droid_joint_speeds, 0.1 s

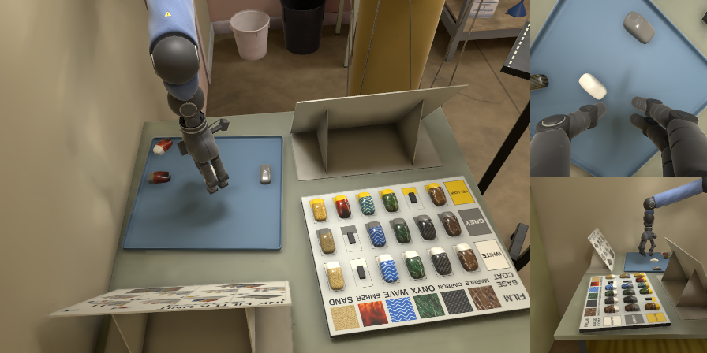R joints 90 70 -106 84 -73 2 71, 705 -702 81, 1 1 -100, 84 54 1, 39, tips 0 -32 176, 15 30 178, -15 30 178. Torso joints 853. Base. Camera 1343 -518 886, -61 -4 -79, 2 100 -6

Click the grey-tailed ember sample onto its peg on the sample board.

[0.02, 0.16, -0.04, -0.24, -0.03, 0.05, 0.20, 0.74, 0.000, 0.000, 0.000, 0.000, 0.000, 0.000, 0.000, 0.000, 0.000, -0.005, 0.000, 0.000, 0.00]
